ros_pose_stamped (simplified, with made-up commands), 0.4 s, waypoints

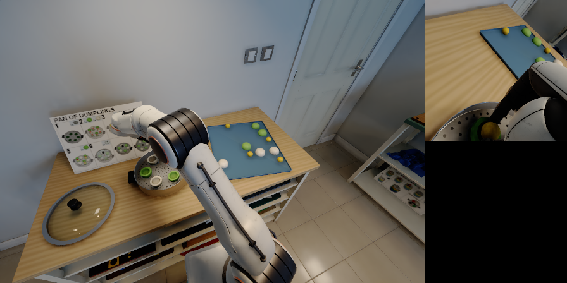R 667 192 82, 0 0 -100, 28 -96 0, 13, tips 22 42 177, 22 88 179, 9 64 89, -15 61 80, -31 60 72. Base. Camera 21 134 748, 69 -21 -70, -29 -96 0
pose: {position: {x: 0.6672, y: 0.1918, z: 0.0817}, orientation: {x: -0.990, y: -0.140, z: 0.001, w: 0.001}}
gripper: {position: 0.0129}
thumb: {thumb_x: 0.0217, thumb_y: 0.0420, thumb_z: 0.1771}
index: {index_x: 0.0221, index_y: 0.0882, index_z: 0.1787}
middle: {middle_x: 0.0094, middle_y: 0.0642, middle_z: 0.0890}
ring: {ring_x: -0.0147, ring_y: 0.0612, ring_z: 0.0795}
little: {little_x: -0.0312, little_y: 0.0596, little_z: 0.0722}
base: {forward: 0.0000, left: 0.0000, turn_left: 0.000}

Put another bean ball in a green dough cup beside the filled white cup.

pose: {position: {x: 0.6672, y: 0.1918, z: 0.0818}, orientation: {x: -0.990, y: -0.140, z: 0.001, w: 0.001}}
gripper: {position: 0.0156}
thumb: {thumb_x: 0.0217, thumb_y: 0.0396, thumb_z: 0.1769}
index: {index_x: 0.0221, index_y: 0.0903, index_z: 0.1785}
middle: {middle_x: 0.0093, middle_y: 0.0637, middle_z: 0.0893}
ring: {ring_x: -0.0147, ring_y: 0.0609, ring_z: 0.0795}
little: {little_x: -0.0302, little_y: 0.0588, little_z: 0.0727}
base: {forward: 0.0002, left: -0.0002, turn_left: 0.000}
